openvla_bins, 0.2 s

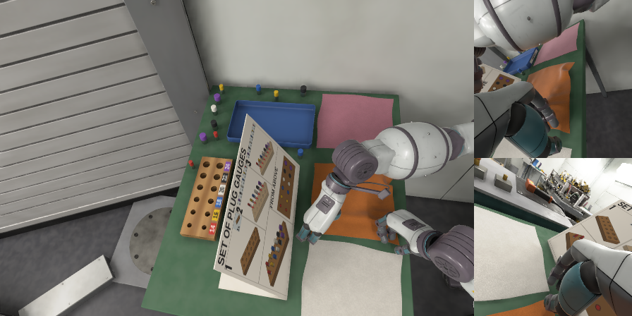R 226 211 910, 4 56 83, -72 59 -36, 18, tips 21 39 153, 30 77 154, 6 77 154. L 429 229 865, 8 61 79, 38 72 -59, 18, tips 21 -39 153, 30 -77 155, 6 -77 155. Base. Camera 945, -14 -52 -84

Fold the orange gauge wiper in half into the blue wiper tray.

131 114 132 130 128 124 76 128 122 128 128 134 128 128 133 128 128 113 132 134 131 134 73 128 133 128 128 123 128 128 123 128 128 128 128
